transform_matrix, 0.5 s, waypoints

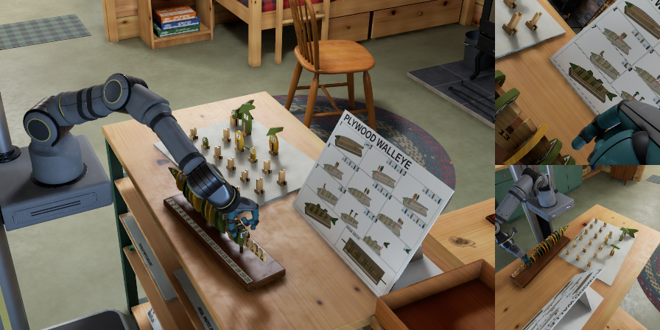R 406 -431 97, 0 2 -100, 99 11 0, 26, tips 13 13 104, 13 66 105, 6 36 62. Base. Camera -118 -1549 1059, 36 76 -53, 90 -43 0
matrix: -0.112 0.994 0.000 0.406 0.993 0.112 0.019 -0.431 0.019 0.002 -1.000 0.097; gripper: 0.026; thumb: 0.013 0.013 0.104; index: 0.013 0.066 0.105; middle: 0.006 0.036 0.062
base: 0.000 0.000 0.000

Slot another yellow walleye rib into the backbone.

matrix: 0.226 0.974 0.001 0.457 0.974 -0.226 0.022 -0.338 0.021 -0.004 -1.000 0.137; gripper: 0.023; thumb: 0.013 0.014 0.104; index: 0.013 0.064 0.105
